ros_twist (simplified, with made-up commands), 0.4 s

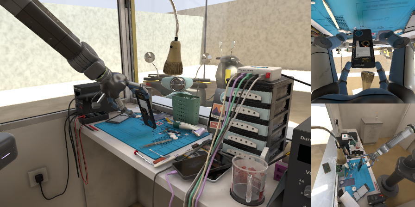R 493 344 150, 50 50 -71, -8 84 54, 105, tips 0 -60 147, 60 0 147, 1 61 147, -60 -1 147. Camera 641 -450 361, -8 96 -26, 100 7 -3

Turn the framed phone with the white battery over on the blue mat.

twist: {linear: {x: -0.002, y: -0.002, z: 0.001}, angular: {x: -0.01, y: -0.02, z: 0.01}}
gripper: {position: 0.090}
thumb: {thumb_x: 0.000, thumb_y: 0.000, thumb_z: 0.000}
index: {index_x: 0.000, index_y: 0.000, index_z: 0.000}
middle: {middle_x: -0.003, middle_y: -0.001, middle_z: 0.000}
ring: {ring_x: 0.000, ring_y: 0.000, ring_z: 0.000}
